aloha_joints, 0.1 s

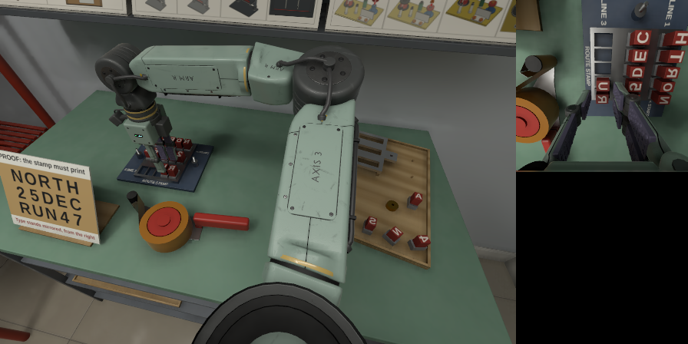R joints 8 109 -92 100 -72 85 -2, 600 347 881, 0 0 -100, 100 4 0, 34. Torso joints 610. Base. Head 12 49. Camera 232 17 1336, 64 14 -76, 21 -98 0
[0.143, 1.901, -1.598, 1.738, -1.252, 1.489, -0.030, 0.28, 0.610, 0.000, 0.000, 0.000, 0.210, 0.863]

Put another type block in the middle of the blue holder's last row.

[0.288, 1.872, -1.493, 1.861, -1.263, 1.555, -0.094, 0.28, 0.609, 0.000, 0.000, 0.000, 0.210, 0.863]
